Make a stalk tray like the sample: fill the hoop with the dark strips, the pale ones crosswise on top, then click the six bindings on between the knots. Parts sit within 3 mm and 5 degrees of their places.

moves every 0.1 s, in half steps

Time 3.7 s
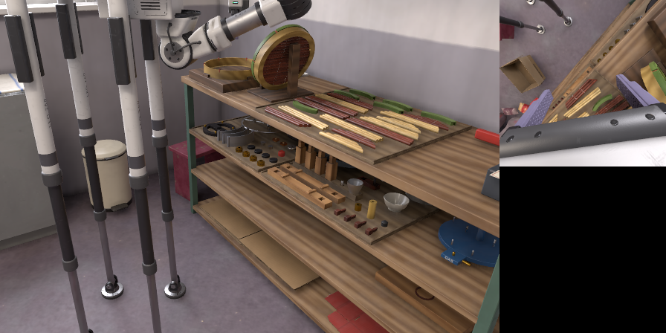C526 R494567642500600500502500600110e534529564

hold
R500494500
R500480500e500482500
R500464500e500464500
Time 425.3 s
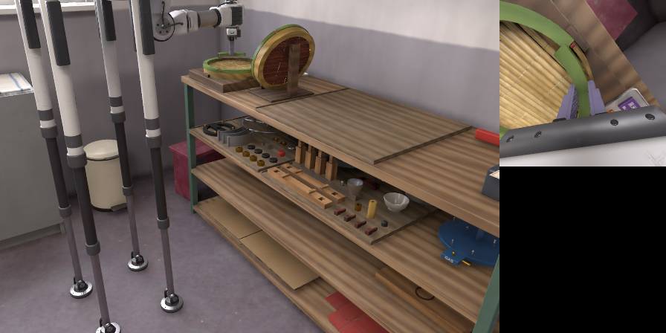C526 R485616800500600500492500600019e485557710

R507512523
R504512509
R502512504
R500510500
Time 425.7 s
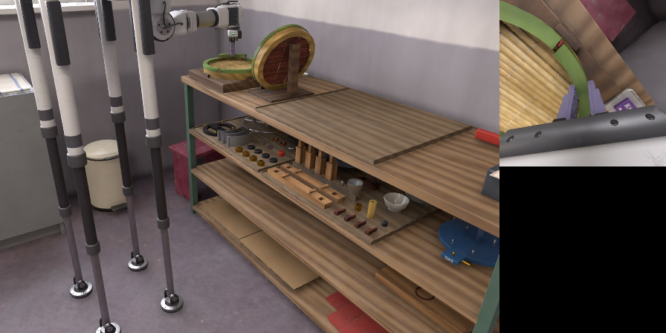C526 R486618803500600500492500600019e482558713

R501506497
R500502496
R500502496
R501502497
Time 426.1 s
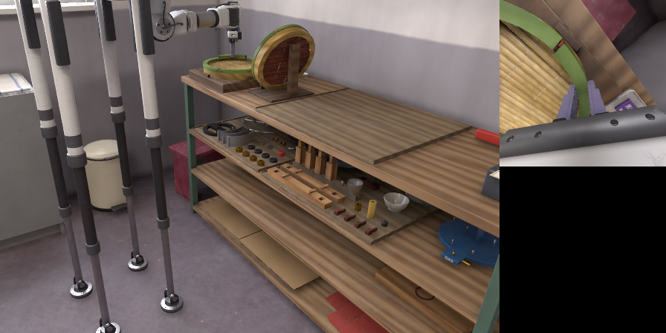C526 R486619802500600500492500600019e483558712

R501504497
R502506499
R500510500
hold
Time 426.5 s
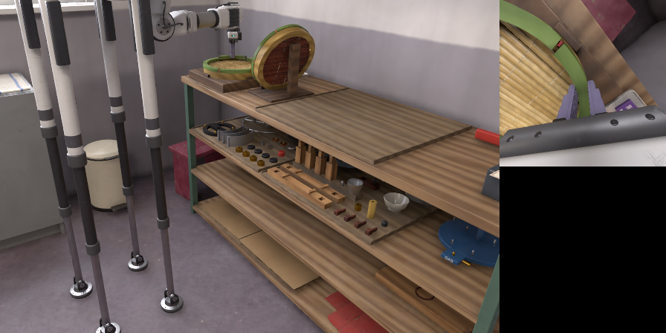C526 R486620802500600500492500600019e483559712

R500504500
hold
hold
R500504500
R500508500
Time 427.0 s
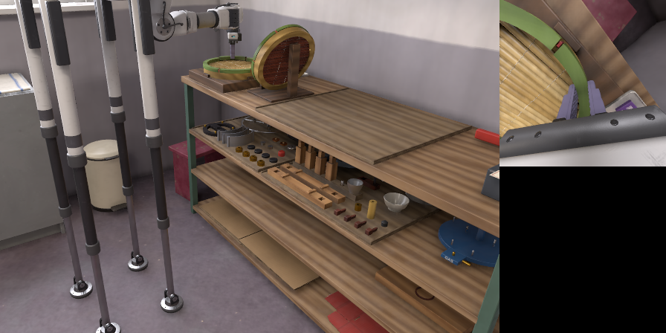C526 R486621802500600500492500600019e483559712

R500514500500502500500
R502514499
R502516499
R502520499
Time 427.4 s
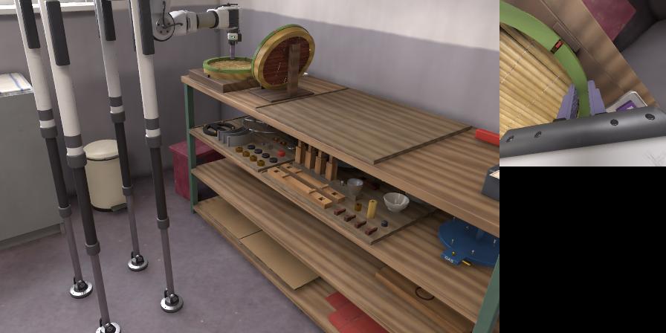C526 R486622802500600501493499600019e483560712

hold
R502518499
R502510499
R502504499
hold
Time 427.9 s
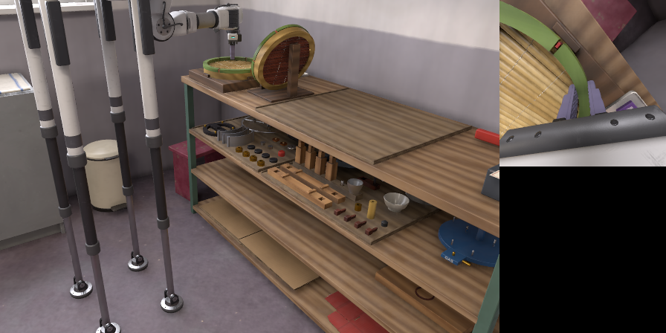C526 R486622802500600500493500600019e482560713

R502502499
hold
hold
R500502500500500500513
R500500500
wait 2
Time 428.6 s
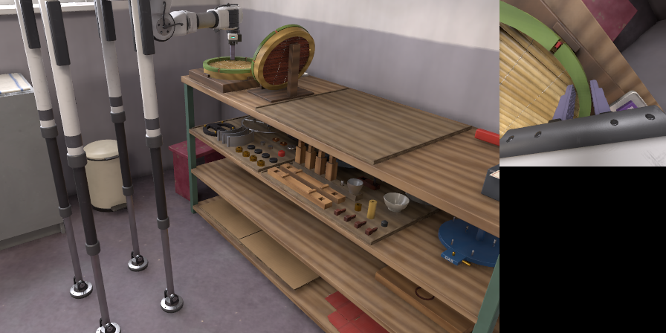C526 R486622802500600500493500600032e482560713

hold
hold
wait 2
R500488500
R500472500
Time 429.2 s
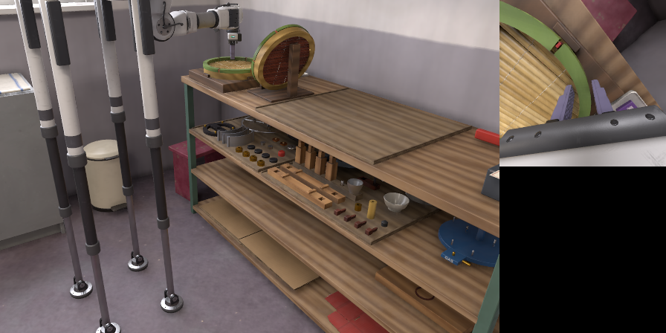C526 R486621802500600500493500600032e482559713

R500450500
R500436500500500500540
R497426499500500500540
R493424494500500500540
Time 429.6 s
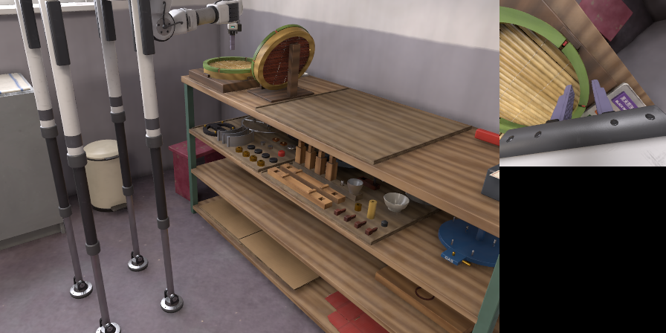C526 R485607802500600500493500600032e482553712

R488426487500500500540
R486430482500500500540
R479436476500500500539
R473440472
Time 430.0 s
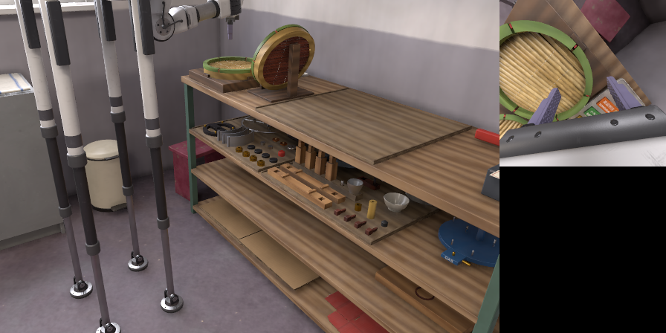C526 R482594798500600501493499600088e484546709

R468446464498500501500
R463452457
R458458450
R457464448
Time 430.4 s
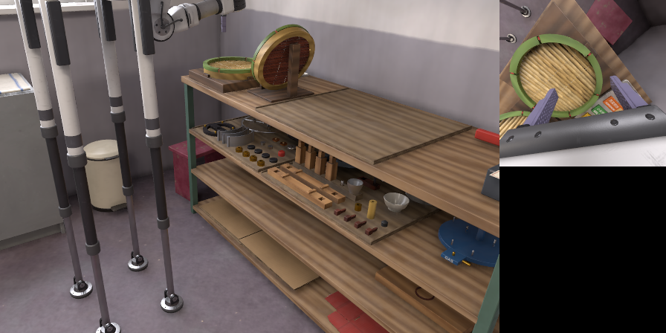C526 R474584790500600501493500600091e489540703

R470480465
R488492486
hold
hold
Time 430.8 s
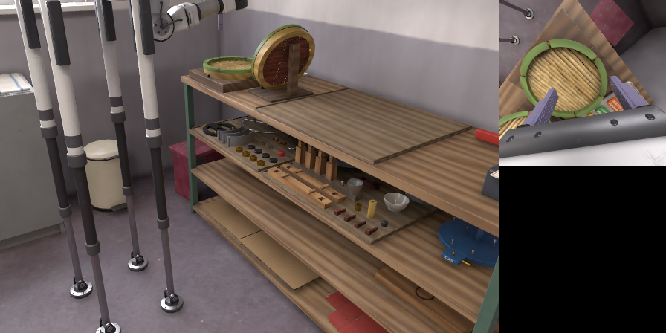C526 R471582787500600500493500600091e491539700

hold
hold
hold
hold
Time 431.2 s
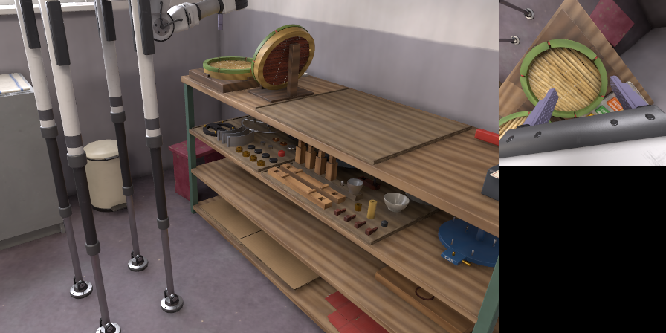C526 R471582787500600500493500600091e491539700

hold
hold
hold
hold
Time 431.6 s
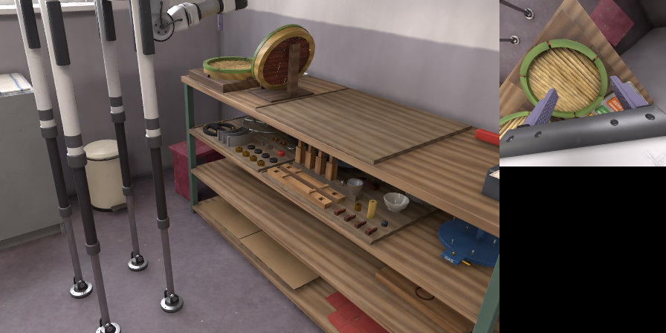C526 R471582786500600500493500600091e491539700

done
